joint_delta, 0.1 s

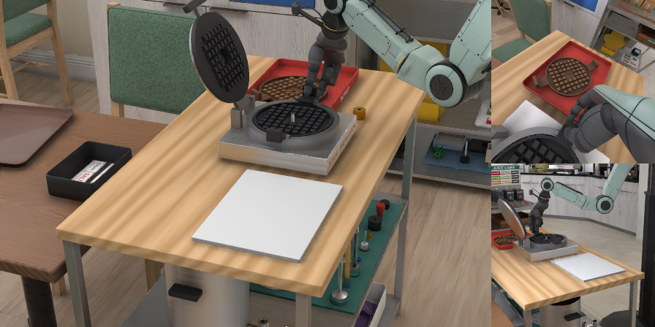R joints 9 19 98 -4 -101 65, 635 -64 956, 7 49 -87, 33 -84 -44, 9, tips 23 46 146, 29 75 149, 3 74 147, -13 49 80. Torso joints 745. Base. Camera -391 1532 1785, 54 -69 -48, -80 -60 -3

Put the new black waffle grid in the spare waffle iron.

R501501498501501495491t501510497i500495499m501496499r500500500 B500500500
